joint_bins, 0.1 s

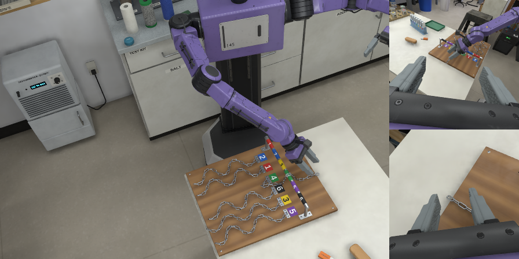R joints 88 -7 55 56 91 22 10, 616 159 69, 40 53 -75, 80 -61 0, 51. L joints 127 122 74 108 111 91 -89, 392 454 364, 57 -74 -35, -80 -60 -1, 94. Torso joints 739. Camera 1527 -239 1571, -62 -2 -78, 13 98 -12

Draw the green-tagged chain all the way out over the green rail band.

125 125 128 122 129 130 126 138 128 128 128 128 128 128 128 255 128
